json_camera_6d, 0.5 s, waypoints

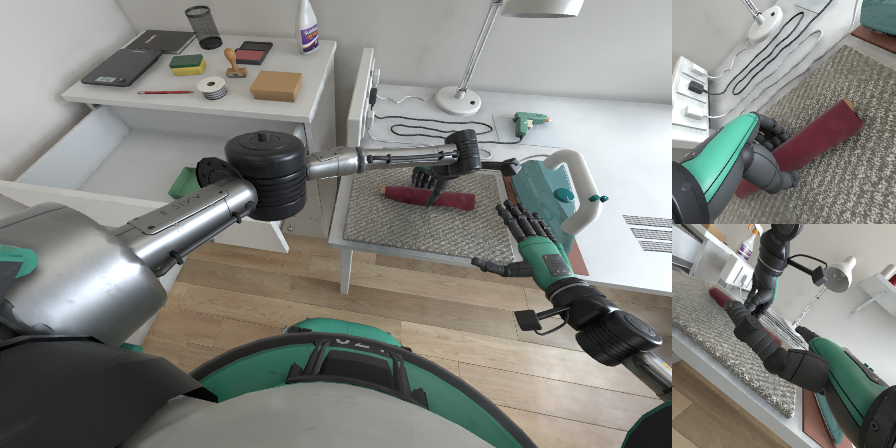R 374 61 513, 0 1 100, -4 -100 1, 94, tips 118 39 41, 26 144 97, 4 153 102, -18 145 97, -40 123 85. L 252 -80 609, -2 62 79, -19 77 -61, 48, tips 15 -15 124, 21 -78 126, 4 -79 125, -13 -79 122, -28 -81 109. Base. Camera 534, -2 -49 -87
{"right": {"position": [0.374, 0.061, 0.513], "rotation": [-0.999, 0.044, -0.004, -0.045, -0.999, 0.013], "gripper": 0.094, "thumb": [0.118, 0.039, 0.041], "index": [0.026, 0.144, 0.097], "middle": [0.004, 0.153, 0.102], "ring": [-0.018, 0.145, 0.097], "little": [-0.040, 0.123, 0.085]}, "left": {"position": [0.252, -0.080, 0.609], "rotation": [0.981, 0.164, -0.102, -0.192, 0.768, -0.611], "gripper": 0.048, "thumb": [0.015, -0.015, 0.124], "index": [0.021, -0.078, 0.126], "middle": [0.004, -0.079, 0.125], "ring": [-0.013, -0.079, 0.122], "little": [-0.028, -0.081, 0.109]}, "base": [0.000, 0.000, 0.000]}

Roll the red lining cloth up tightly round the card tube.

{"right": {"position": [0.374, 0.061, 0.513], "rotation": [-0.999, 0.045, -0.004, -0.045, -0.999, 0.013], "gripper": 0.094, "thumb": [0.118, 0.039, 0.041], "index": [0.027, 0.143, 0.097], "middle": [0.004, 0.153, 0.102], "ring": [-0.018, 0.145, 0.097], "little": [-0.040, 0.123, 0.085]}, "left": {"position": [0.253, -0.082, 0.611], "rotation": [0.981, 0.164, -0.102, -0.191, 0.769, -0.610], "gripper": 0.035, "thumb": [0.015, -0.022, 0.124], "index": [0.021, -0.070, 0.126], "middle": [0.004, -0.073, 0.125], "ring": [-0.013, -0.071, 0.122], "little": [-0.028, -0.075, 0.109]}, "base": [0.000, 0.000, 0.000]}
